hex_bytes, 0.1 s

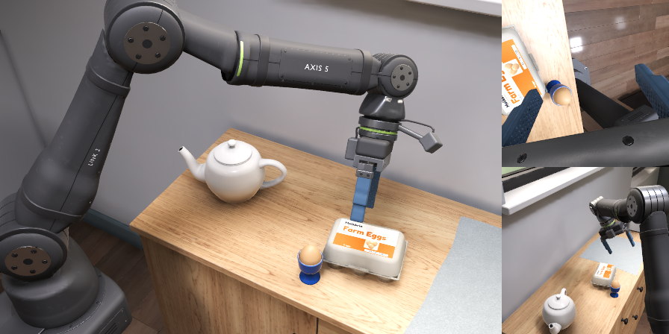R 157 662 666, -19 85 -49, -32 -53 -79, 110. Camera 883, -3 65 76, 100 5 0

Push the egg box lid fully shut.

done
